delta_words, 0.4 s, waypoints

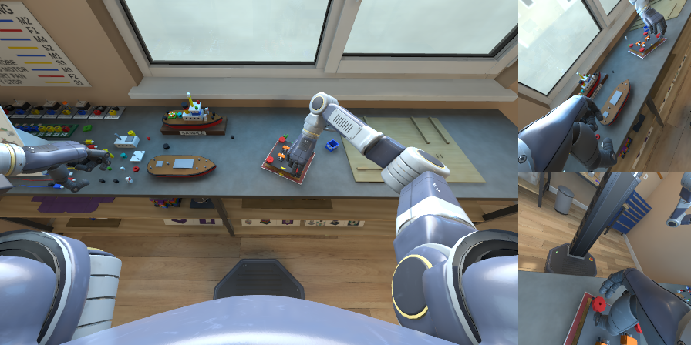R 154 572 380, 0 100 0, -55 0 -83, 33, tips 15 23 124, 24 71 125, 7 71 125, -10 40 66, -21 39 59. L -419 401 241, 1 100 0, -48 0 -88, 21, tips 17 -22 107, 17 -72 108, 6 -43 74, -10 -40 66, -21 -39 60. Base. Head 0 57. Camera 632, 0 84 54, 100 0 0

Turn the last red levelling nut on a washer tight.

R right 2 ccw 1 open 1t500500500i500500500m500500500r500500500l500499499 L right 1 near 1 open 1t500500500i500500500m500500501r500500500l500501499 B500500500
